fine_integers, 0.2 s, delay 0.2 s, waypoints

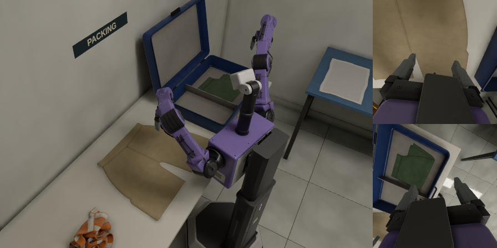R 403 -662 379, 18 -17 -97, -67 -74 0, 94. L 467 121 183, 0 0 -100, 0 -100 0, 94. Base. Camera -500 1077 1535, 46 -54 -70, -73 -68 5
40256,-66150,37941,28266,-10882,3550,9400,46709,12061,18255,-31413,-1,-16,9400,0,0,0

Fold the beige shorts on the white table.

42567,-63474,33822,28998,-10254,1161,9400,46783,12038,18258,-31413,-2,-3,9400,12,0,0
